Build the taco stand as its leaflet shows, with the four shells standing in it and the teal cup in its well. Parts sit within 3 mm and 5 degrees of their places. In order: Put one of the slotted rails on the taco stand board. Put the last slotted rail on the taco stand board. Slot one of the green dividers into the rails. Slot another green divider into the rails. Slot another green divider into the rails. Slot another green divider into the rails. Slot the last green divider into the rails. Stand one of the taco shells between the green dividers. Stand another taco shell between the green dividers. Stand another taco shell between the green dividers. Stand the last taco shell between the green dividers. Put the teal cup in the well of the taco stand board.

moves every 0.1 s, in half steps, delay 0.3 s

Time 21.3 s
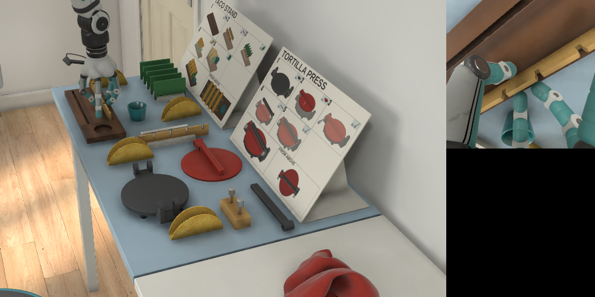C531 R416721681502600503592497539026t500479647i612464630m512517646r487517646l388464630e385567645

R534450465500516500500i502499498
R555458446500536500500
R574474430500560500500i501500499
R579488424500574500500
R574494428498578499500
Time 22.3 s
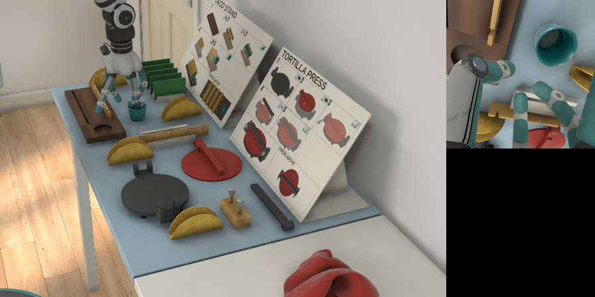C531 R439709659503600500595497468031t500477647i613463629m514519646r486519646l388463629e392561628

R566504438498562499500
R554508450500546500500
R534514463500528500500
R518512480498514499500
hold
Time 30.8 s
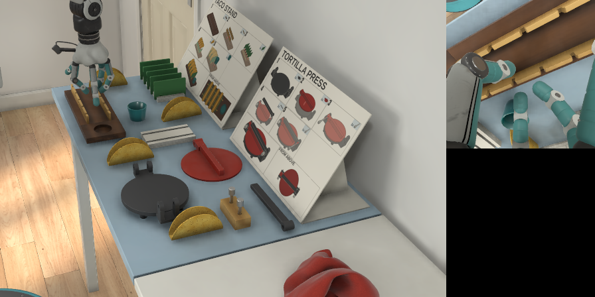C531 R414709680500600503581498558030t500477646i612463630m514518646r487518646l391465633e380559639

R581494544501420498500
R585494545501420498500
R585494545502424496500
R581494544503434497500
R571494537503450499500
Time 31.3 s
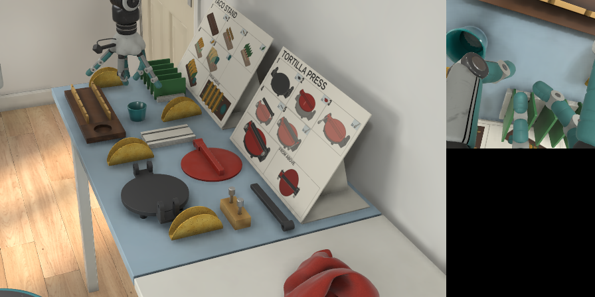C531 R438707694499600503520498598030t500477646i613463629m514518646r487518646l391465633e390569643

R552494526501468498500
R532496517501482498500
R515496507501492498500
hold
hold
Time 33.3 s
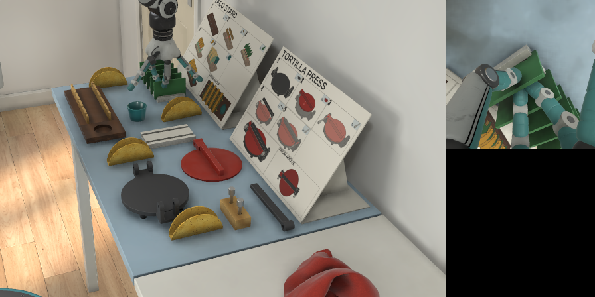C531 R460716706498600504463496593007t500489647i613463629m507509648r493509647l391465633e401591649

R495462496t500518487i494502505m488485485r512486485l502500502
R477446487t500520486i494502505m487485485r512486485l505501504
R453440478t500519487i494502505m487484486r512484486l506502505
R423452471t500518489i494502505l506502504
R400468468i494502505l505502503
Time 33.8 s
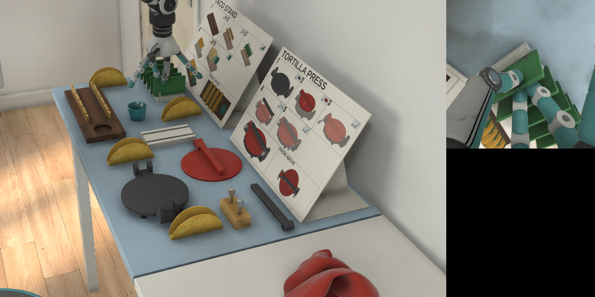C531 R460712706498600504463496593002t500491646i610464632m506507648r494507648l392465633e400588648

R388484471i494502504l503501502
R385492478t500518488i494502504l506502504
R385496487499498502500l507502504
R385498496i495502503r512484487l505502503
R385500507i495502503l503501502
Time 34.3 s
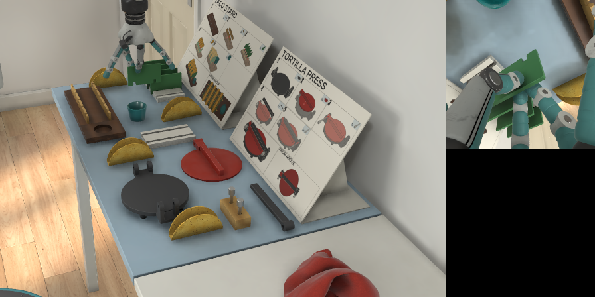C531 R438702699499600504463496593002t500492646i601467639m506507648r494507648l400467639e388568644

R388500515l503501502
R403500520
R421502519500498500500i498501501l501500500
R443504514
R463506509i498500501l500500499
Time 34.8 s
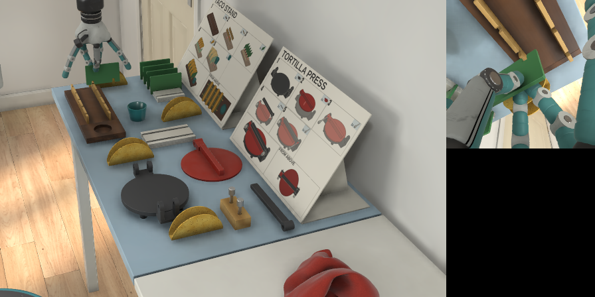C531 R406702700499600503462496592002t500492646i594470643m506507648r494507648l406469643e373559645

R483504503i498500501r512484488l502501501
R496500500
Rm488483487l503501501
hold
R502500496502500501500
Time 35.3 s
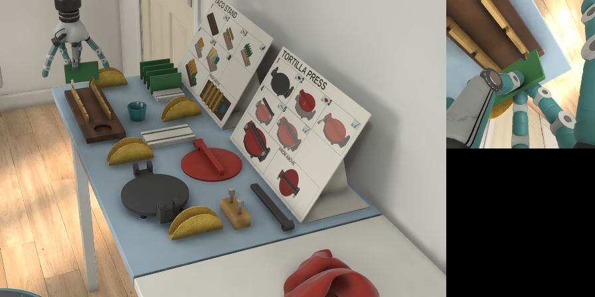C531 R392704704499600503461497592002t500492646i592470644m506507648r494508648l408470644e366558648

R500506496506500501500
R500512496512502499500
R500514496
R500512496
R499514497t500519487
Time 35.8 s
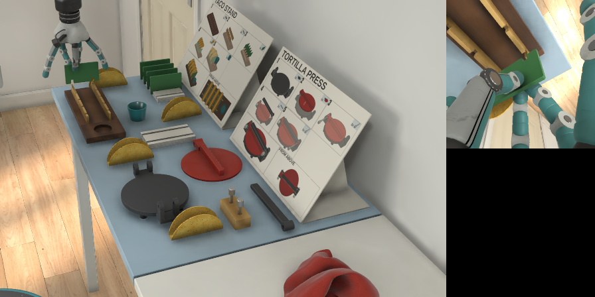C531 R392704704498600505461495592002t500492646i591470645m506507648r494508648l411471645e367559648

R501516498
R501516498
R499514497
R499514497
R501512498
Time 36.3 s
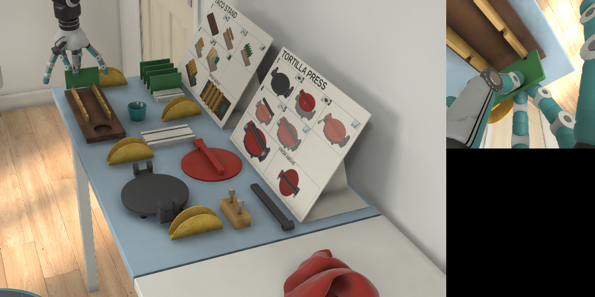C531 R392709704499600509462492592002t500493646i591470645m506508648r494508648l411471645e368560649

R502508496
R500502496
hold
hold
R499498497t500515491m490487491r509488491
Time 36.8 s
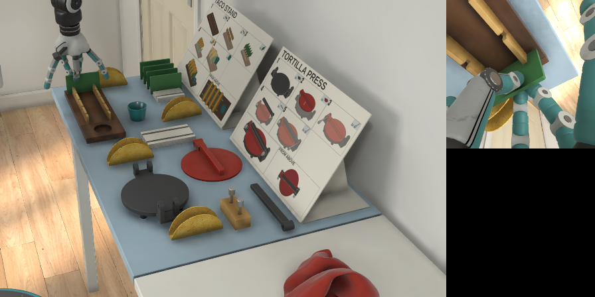C531 R392713704499600509462492592002t500493646i591470645m506508648r494508648l411471645e369563651

Rt500505497m497496497r503496497
R499496497t500499500m501500500r500501500
hold
Rm500500499r500500499
Rt500499499m500500499r500500499
Rt500497499i501500499m501502499r498502499l498499499
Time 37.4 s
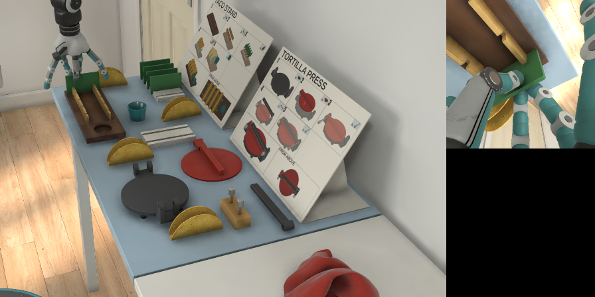C531 R392712704499600509462492592005t500491646i591470645m507509649r493509649l411471645e369563651

Rt500493500i508497495m503505499r497504499l491497495
Rt500489500i513496492m505507499r495506499l487496493
Ri515495490m505507499r496507499l483495489
Rt500499501i513496491m501501500r500501500l486496491
R502496496t500499501i510497492m501501500r499502500l489496492
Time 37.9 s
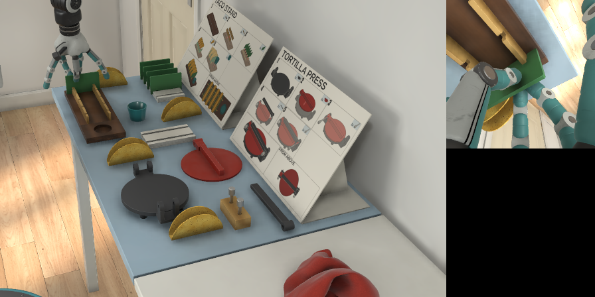C531 R392712704499600509462492592012t500486646i594469643m509512647r491512647l407470643e369563651

R501486498t500497500i507498494m502503500r498503500l493498495
R503468499t500496500l497499497
R518458508i503499497
R551466528l498499498
R582478542
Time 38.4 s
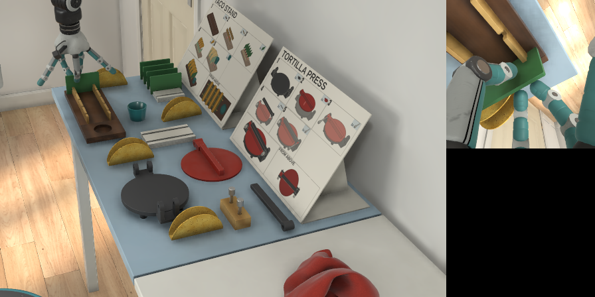C531 R392711704499600509462492592025t500479646i610464632m512517647r488517646l388464630e369562651

R604488547497500501500i503499497
R617494542496500500500
R622498531
R623498519498502499500
R625498506498502499500
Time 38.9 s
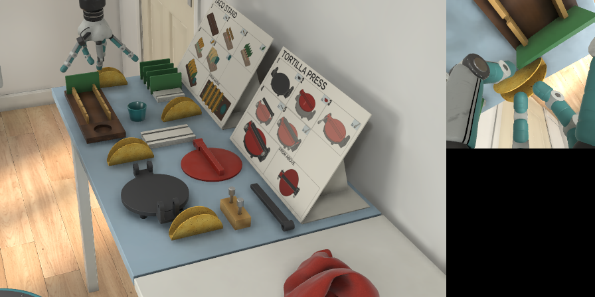C531 R412704714498600507462493592030t500477647i611464631m514519647r487519647l387463629e374565650

R618500497498500499500
R603502490498500499500
R583504487498500499500
R556506488
R533506491
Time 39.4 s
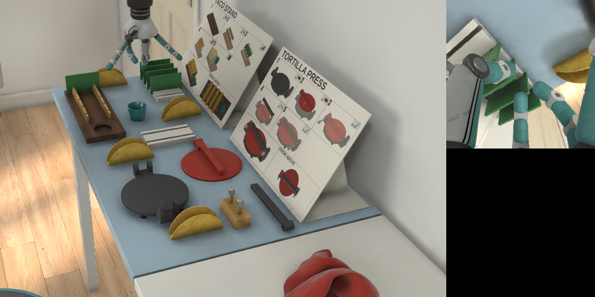C531 R445705717498600504462495593030t500477647i611464631m514519647r487519647l387463629e390580652

R513504495
hold
R499498497
hold
R499506497t500504500m498497500r502497500
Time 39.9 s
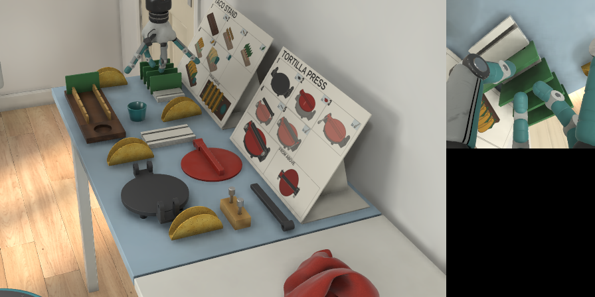C531 R456706715498600504462496593030t500477647i611464631m514519647r487519647l387463629e397588652

R499522497500502500500t500505500m497496500r503496500
R502534496t500505500m497496500r503496500
R502536496t500505500m497495500r503496500
R499530497t500505500m497495500r503496500
R499520497t500505500m496495500r503496500
R499510497t500505500m496495500r503495500
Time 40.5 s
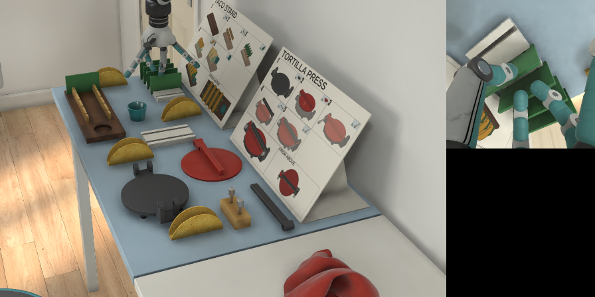C531 R456711715498600503463496593022t500482647i611464631m512516647r489516647l387463629e398591652

Rt500505500m496495500r503495500
Rt500506500m496495500r503495500
Rt500506499m495494501r504495499
Rt500502499m496495501r504495501
Rt500508495i501500499m494492494r505494495l501501501
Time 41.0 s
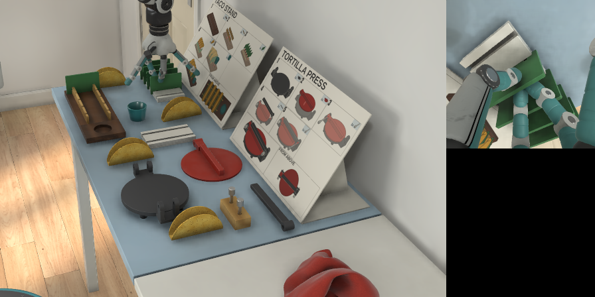C531 R456716715498600503463496593008t500489647i611464631m507510648r492510647l387463629e399595653

Rt500515490i498501502m490487487r509488490l504501504
R499490497t500521486i495502505m488484484r512485485l507502506
R499468497t500519487i493502506m488485486
R486448492t500519487i493502506m488484487r512485488l506502505
R460440482i494502505l506502505
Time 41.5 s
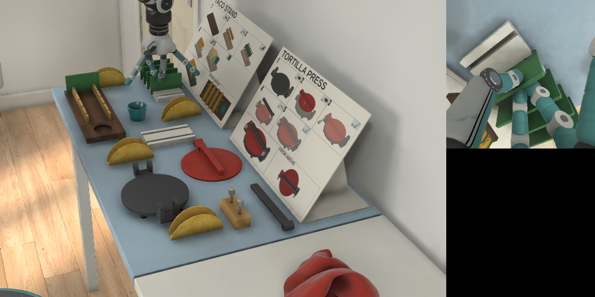C531 R456716715498600503463496593003t500491647i610464632m506507649r493507648l388464630e399595653

R430444470l506502505
R404460461i497501502r511484488l506502504
R386478455500498500500
R383492453
R383498453l504501502
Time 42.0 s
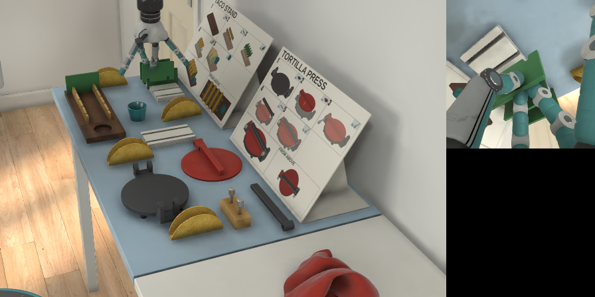C531 R448704712499600504463496593002t500493646i602467639m506508648r494508647l397466637e393580650

R383498453499498502500l505502503
R388498456
R400502459m488484488l505502503
R421504466
R447506476
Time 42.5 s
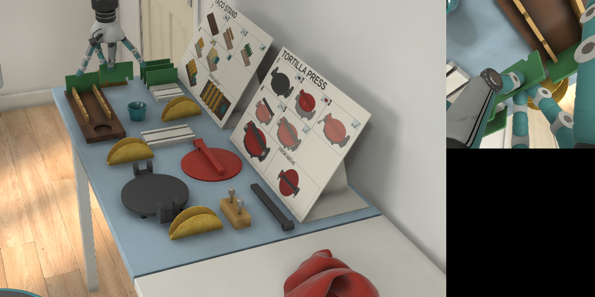C531 R416702700499600504462496592002t500493646i597469642m506508648r494508647l404468642e377561644

R469506486
R486504492
hold
hold
hold
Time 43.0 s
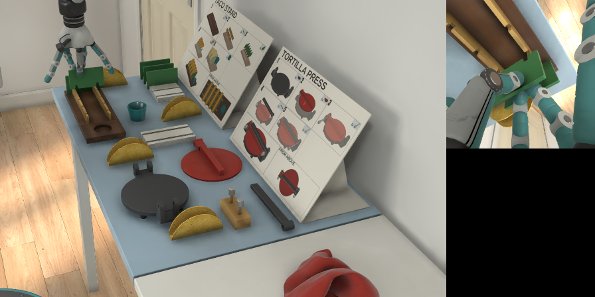C531 R397703693499600504462496592002t500493646i597469642m506508648r494508647l408470644e369556642

R501506498500498500500
R503514499503498499500
R503514499503498499500
R501512498t500520487m489485488l501500500
R499514497
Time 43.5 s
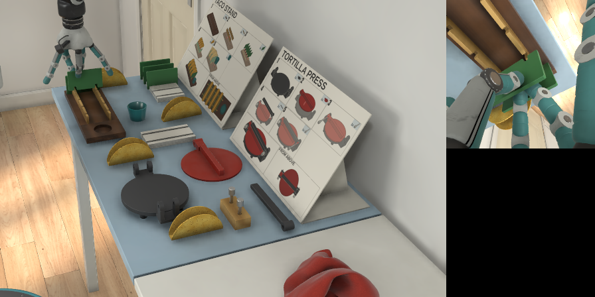C531 R397705693498600504461496592002t500493646i597469642m506508648r494508647l408470644e369556643

R499516497
R501516498l502501501
R501514498
R500514496
R499512497
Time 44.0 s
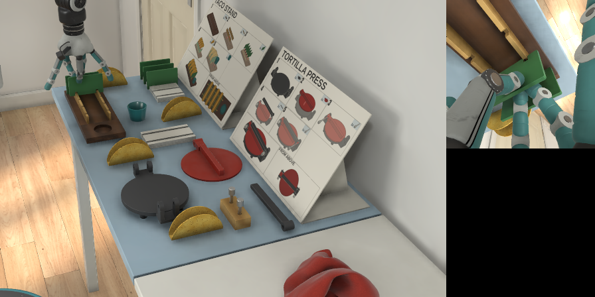C531 R397709693499600504461495592002t500493646i597469642m506508648r494508647l409470645e371559645

R499508497
hold
hold
Rt500515490i502499499m491488492r509487491
R499496497t500505497i501500500m497496497r503496497
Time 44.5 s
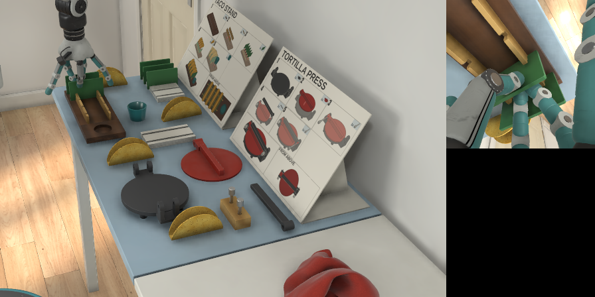C531 R397713693499600505461495592002t500493646i597469642m506508648r494508647l411471645e372561647

Rt500499500m500501500r500501500
hold
R502496496t500499500m500500499r500500499
Rm500500499r500500499
Rt500497499m502502499r499502499l498499499
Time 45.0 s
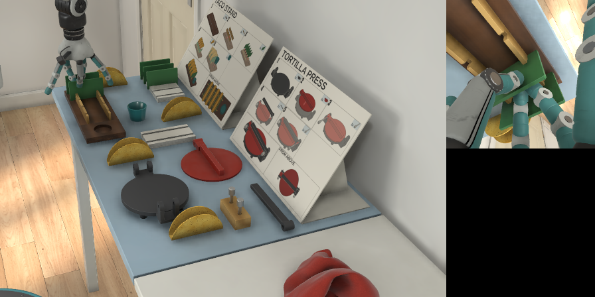C531 R397712693499600504461495592005t500492647i597469642m507510649r493510648l411471645e372561647

Rt500493499i507497495m503505499r497504499l491497495
Rt500488500i509497493m505506499r495506500l487496492
Rt500498501i513496490m500500499r499500500l485495491
Rt500498500m501501499r499501500l486495490
R499494497t500498500i508497494m502502499r498503499l489496491
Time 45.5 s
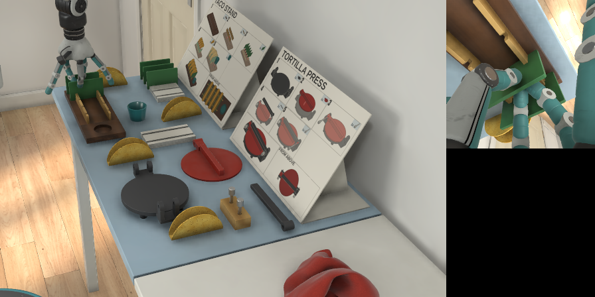C531 R397712693499600504461495592013t500487646i598468641m509512648r491512647l407470643e372561647

R501478498t500493500m504505500r496506500
R508462501i504499496r497505500l495498495
R534462518i505498496
R565472536
R590484548
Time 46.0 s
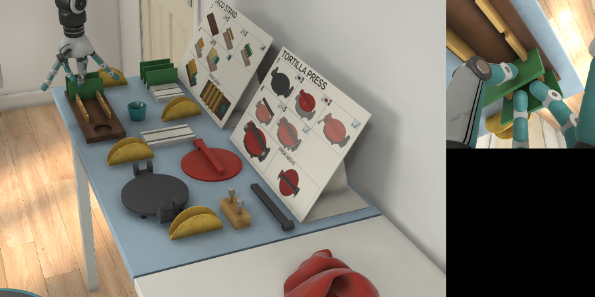C531 R398709693499600505461495592025t500479646i608465633m512516646r488517646l393465634e372560646

R602492555500502500500l498500498
R606496557i501500499
R606498557500502500500
R603498558l494498495
R601498557500502500500
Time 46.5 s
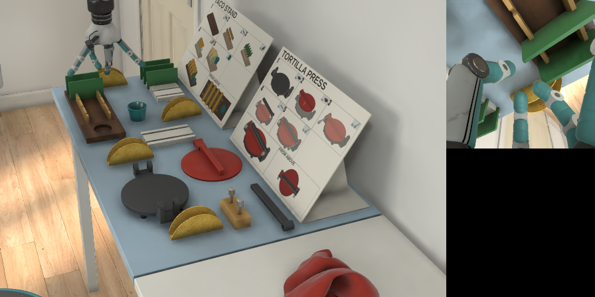C531 R419704705498600504461495592030t500477647i612463630m513518647r487519647l392465634e378564647

R593500551
R579502543501502498500
R555506529l497499497
R536508518
R516504507
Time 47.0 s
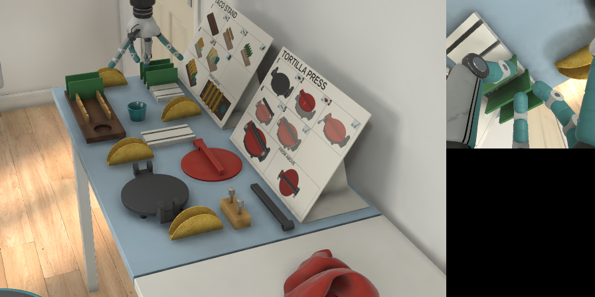C531 R446705721497600503463496593030t500477647i611464631m513518647r487519647l389464631e391583654

hold
hold
hold
R501514498t500502500m498498500r501499500l499500498
R502532496t500505500m496495500r503496500
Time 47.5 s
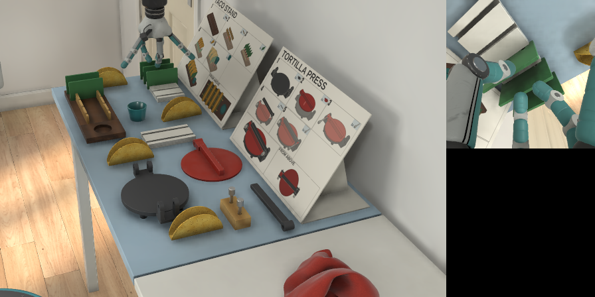C531 R452706725498600503463496593030t500477647i611464631m513518647r487519647l389464631e395592656

R502540496t500505500
R499534497t500505500m496495499r503496500
R499524497501500498500t500505500m496495499r503496500
R499514497t500505500m497495500r503496500
Rt500505500m497496500r503495500
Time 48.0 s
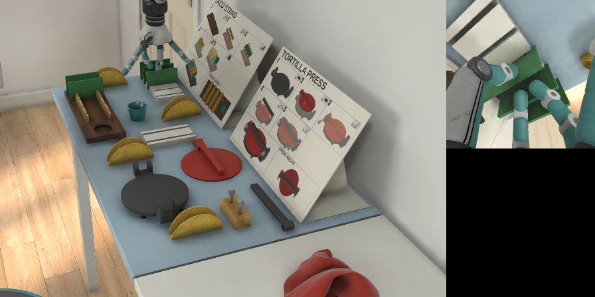C531 R453713725498600503463496593021t500481647i611464631m510515647r489516647l391465633e396596657

Rt500505500m497496500r503495500
Rt500505500m497495500r503495500
Rt500505500m496495501r504495500
Rt500501500m497496502r505494501
Rt500502499m497497498r506494501
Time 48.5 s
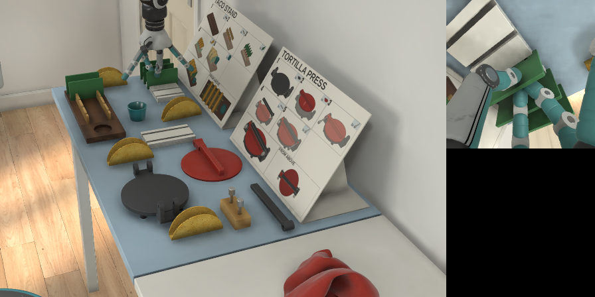C531 R453716725499600504463496593007t500489647i611464631m507509647r492510647l391465633e396599657

R500496496t500509494i500500499m493491492r506493493l497499497
R500482496t500517489i497501502m489487487r510488487l500499500
R499462493t500521486i495502505m487484485r512485483l503501503
R488444477i494502505l505502504
R474440455i496501503m488483487r512485487l506502504
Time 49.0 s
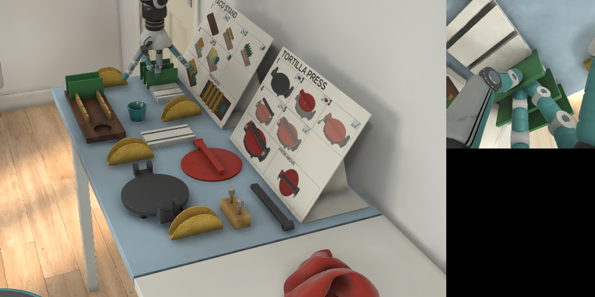C531 R452716725499600504463496593003t500490647i610464632m506507648r494507650l392465633e396598657

R457452430i496501503l505502504
R443468413i496501503l506502504
R432482408499498502500r512485488l507502504
R424492411t500518488m488482486l503501502
R416498418l504501502
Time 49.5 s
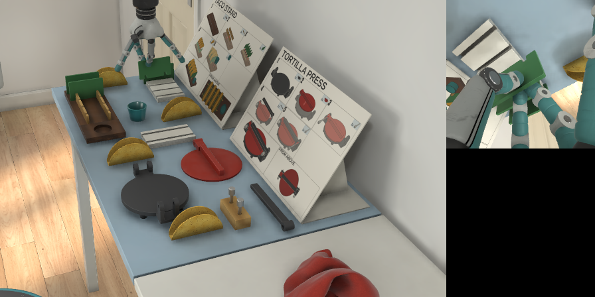C531 R446703713499600504463496593002t500492646i602467638m505507648r494507647l398467638e392581651

R409498425l504501502
R403498434
R403500443497498501500
R411502453m487482486r512486488l503501502
R425504466
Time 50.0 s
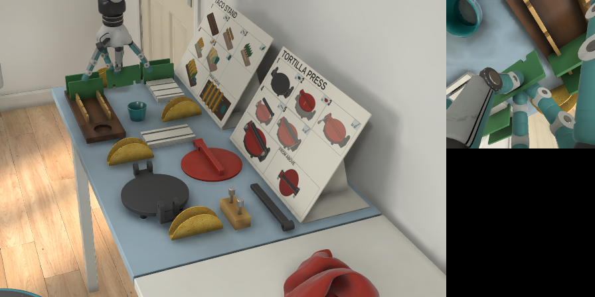C531 R423702691499600504462496592002t500492646i600467640m505507648r494508648l406469643e382562641

R445506477
R465506486
R484504493r511486489l500500499
R494500495
hold
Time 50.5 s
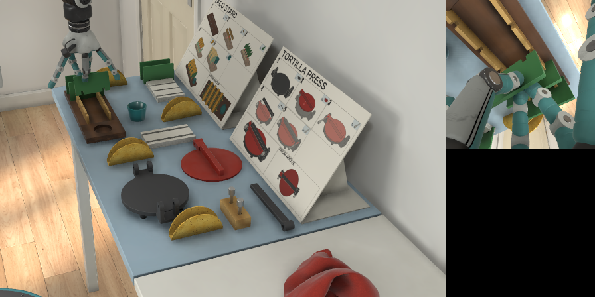C531 R403703682499600503461497592002t500492646i600467640m505507648r494508648l409470645e372554637

Rm487482485l501501501
R501500498502500501500
R503506499501500503500
R503512499501500507500
R503514499r511487490
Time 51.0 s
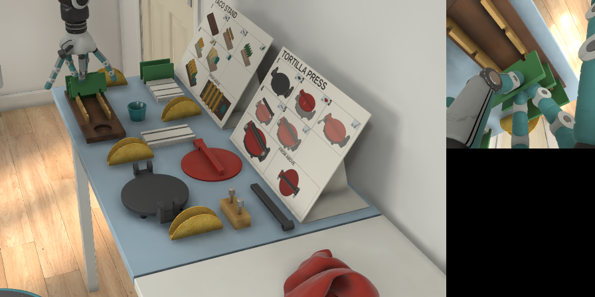C531 R402703682499600503461497592002t500492646i600467640m505507648r494508648l409471644e372553637

R502514496
R499514497
R499516497
R501516498
R502516496
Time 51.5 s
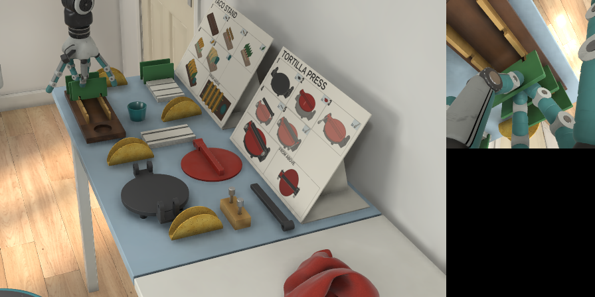C531 R402707682495600503462495592002t500492646i600467640m505507648r493508648l411471646e374556639

R500514496
R499512497
R499508497t499519487m487481484r511488490l500499499
hold
hold
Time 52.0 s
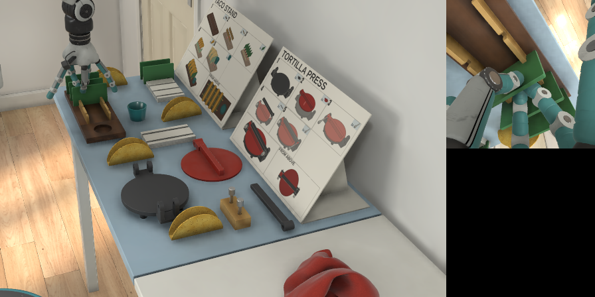C531 R402712682495600504462495592002t500492646i600467640m505507648r493508648l411471646e376559642

R499498497t499514491m490485489r509491493
Rt500505497m496495497r503497498l500500501
R501496498t500499500m500501500r499500500
hold
Rm500500499r500500499l501501500
Rt500500499m500500499r500501499
Rt500497499m502502499r499502499
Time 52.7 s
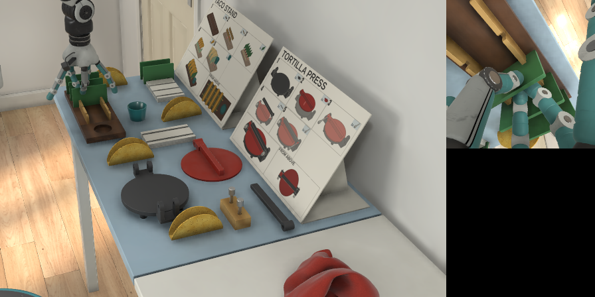C531 R402712682495600504462495592004t500491646i600467640m506508648r493509648l410470645e377559642

Rt500493499i504499497m504505499r497505499l492497496
Rt500488500i508497493m506507499r496507499l485495491
Rt500491501m505507500l484495490
Rt500497501i506498495m502503500r499502500l486496490
R499496497t500499501i506498495m501502500r499502500l490497492
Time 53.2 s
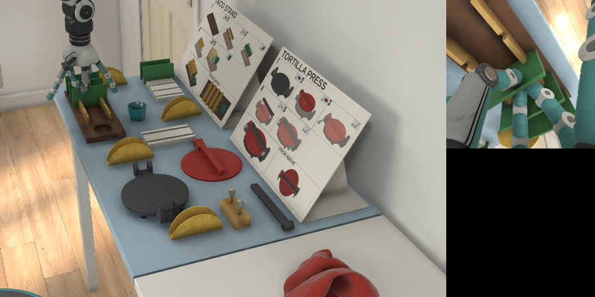C531 R402712682495600504462495592010t500488645i600467640m507510647r491511647l410471645e377559642

Rt500498500m502503500r498503500l492497494
R500484496t500497500i510497491l495498496
R502468496m502502500l497499497
R513454510
R530452531i504499496
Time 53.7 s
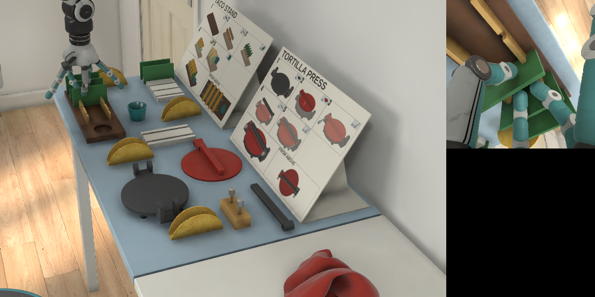C531 R402712682495600504462495592025t500479647i605466636m512517647r488516647l391465632e376559642

R551460556i504499496
R568476573
R576488583499500497500i503499498
R580494585
R578496584502502496500i502499498
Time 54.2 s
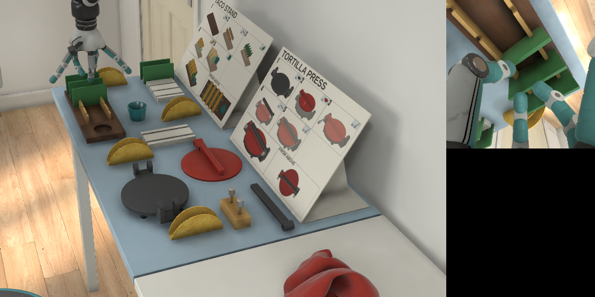C531 R408702689495600504462495592030t500477646i610464632m514518647r486519647l388464629e375556640

R578498584
R578500584
R576502583502502496500
R571506576
R561512565
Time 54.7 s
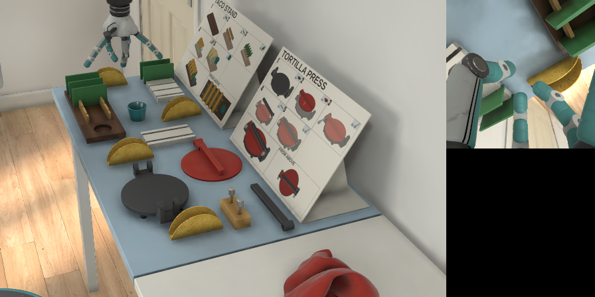C531 R430700713497600503462496593030t500477646i613463629m514518647r486519647l388464629e384571650

R545518547
R525520527
R513516510
hold
hold
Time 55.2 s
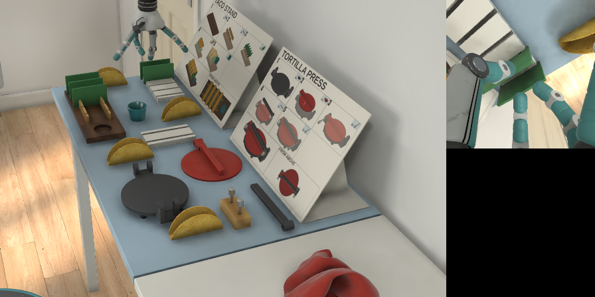C531 R447704732498600503463497593030t500477646i613463629m514518647r486519647l388464629e392594659

R499496497
hold
R499502497t500502500m499498500r502498500
R499516497t500505500m497496500r503496500
R499532497r503496500
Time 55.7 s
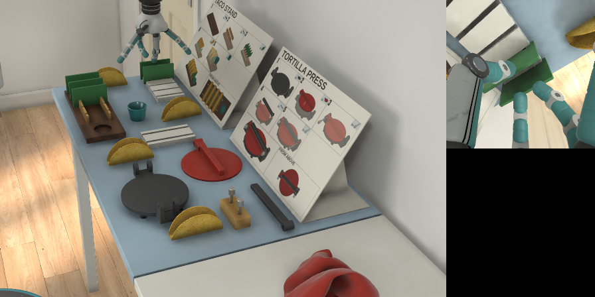C531 R449706734499600503463496593030t500477646i613463629m514518647r486519647l388464629e393598660

R499536497t500505500m497496500r503495500
R499534497t500505500m497496500r504495500
R499524497t500505500m497496500r504495500
R499514497t500505500m497496500r504495500
Rt500505500m496495499r504495499
